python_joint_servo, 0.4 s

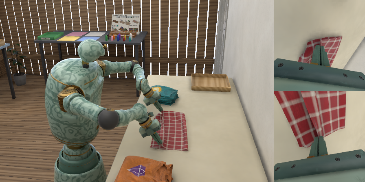R joints 108 40 -112 117 -153 80 -26, 558 -163 37, 54 0 -84, 84 5 54, 2. L joints 88 54 -90 128 69 -93 20, 528 209 45, 57 1 -82, 82 4 57, 2. Torso joints 221. Base. Camera 685 -1489 919, -17 90 -40, 98 17 -3
right.servo_j([1.878, 0.704, -1.949, 2.050, -2.677, 1.403, -0.455])
right.gripper.move(0.002)
left.servo_j([1.540, 0.937, -1.571, 2.226, 1.202, -1.629, 0.348])
left.gripper.move(0.002)
torso.move(0.221)
base.move(0.000, 0.000, 0.000)

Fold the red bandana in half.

right.servo_j([1.940, 0.675, -2.112, 2.143, -2.850, 1.385, -0.235])
right.gripper.move(0.000)
left.servo_j([1.456, 0.970, -1.608, 2.330, 0.981, -1.652, 0.461])
left.gripper.move(0.000)
